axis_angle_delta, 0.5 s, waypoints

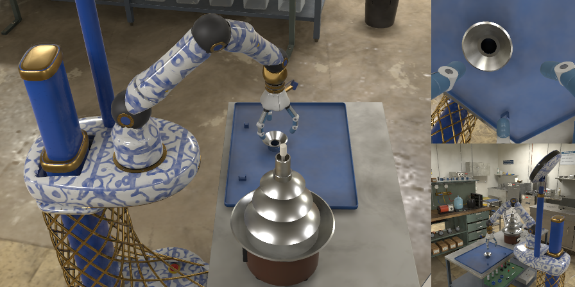R 453 196 903, -1 -1 -100, 33 -94 1, 94, tips 0 -55 147, 48 27 147, -48 28 146. Base. Camera 479 -1330 2123, -11 76 -64, 99 9 -6

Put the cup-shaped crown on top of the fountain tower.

position: -0.2 4.1 -4.0; rotation: 0.44 -0.13 0.89 1.3; gripper: 9.4; thumb: 0.0 0.0 0.0; index: 0.0 0.0 0.0; middle: 0.0 0.0 0.0
base: 0.0 0.0 0.0
